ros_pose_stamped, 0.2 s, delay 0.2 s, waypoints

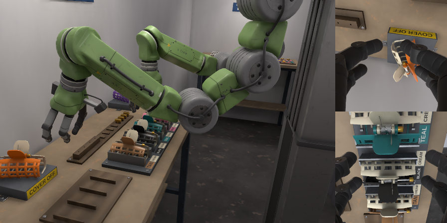R 429 -7 983, 0 1 -100, -100 0 0, 83, tips 18 -49 147, 18 50 147, -18 48 147, -18 -48 147. L 547 331 1020, 35 -16 -92, 0 98 -17, 20, tips 19 18 147, 18 -18 147, -18 -40 147, -18 41 147. Base. Camera 127 899 1333, 23 -91 -35, -96 -26 4
right_pose: {position: {x: 0.4295, y: -0.0070, z: 0.9828}, orientation: {x: -0.708, y: 0.706, z: 0.003, w: 0.003}}
right_gripper: {position: 0.0832}
right_thumb: {thumb_x: 0.0184, thumb_y: -0.0495, thumb_z: 0.1470}
right_index: {index_x: 0.0184, index_y: 0.0498, index_z: 0.1471}
right_middle: {middle_x: -0.0184, middle_y: 0.0484, middle_z: 0.1466}
right_ring: {ring_x: -0.0184, ring_y: -0.0484, ring_z: 0.1467}
left_pose: {position: {x: 0.5469, y: 0.3313, z: 1.0197}, orientation: {x: -0.017, y: 0.981, z: -0.085, w: 0.176}}
left_gripper: {position: 0.0204}
left_thumb: {thumb_x: 0.0185, thumb_y: 0.0181, thumb_z: 0.1468}
left_index: {index_x: 0.0184, index_y: -0.0182, index_z: 0.1466}
left_middle: {middle_x: -0.0184, middle_y: -0.0404, middle_z: 0.1470}
left_ring: {ring_x: -0.0184, ring_y: 0.0412, ring_z: 0.1470}
base: {forward: 0.0000, left: 0.0000, turn_left: 0.000}

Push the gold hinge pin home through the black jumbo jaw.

right_pose: {position: {x: 0.4173, y: 0.0650, z: 0.9775}, orientation: {x: -0.708, y: 0.706, z: 0.000, w: 0.001}}
right_gripper: {position: 0.0829}
right_index: {index_x: 0.0184, index_y: 0.0495, index_z: 0.1468}
right_middle: {middle_x: -0.0184, middle_y: 0.0480, middle_z: 0.1464}
right_ring: {ring_x: -0.0184, ring_y: -0.0483, ring_z: 0.1465}
left_pose: {position: {x: 0.5473, y: 0.3321, z: 1.0201}, orientation: {x: -0.017, y: 0.981, z: -0.086, w: 0.176}}
left_gripper: {position: 0.0202}
left_thumb: {thumb_x: 0.0185, thumb_y: 0.0182, thumb_z: 0.1468}
left_index: {index_x: 0.0184, index_y: -0.0185, index_z: 0.1468}
left_middle: {middle_x: -0.0184, middle_y: -0.0407, middle_z: 0.1470}
left_ring: {ring_x: -0.0184, ring_y: 0.0415, ring_z: 0.1470}
base: {forward: 0.0005, left: 0.0000, turn_left: 0.000}
